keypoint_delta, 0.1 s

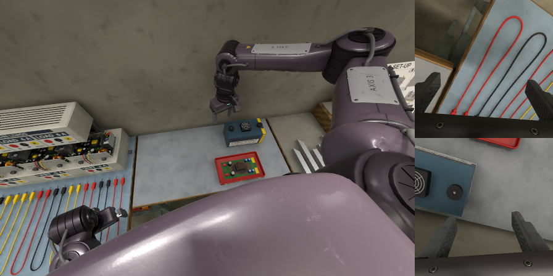R 68 538 446, 0 100 0, -87 0 -50, 70. L -355 617 23, -18 98 3, -83 -13 -55, 110. Base. Camera 749, 0 85 53, 100 0 0

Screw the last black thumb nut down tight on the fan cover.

done
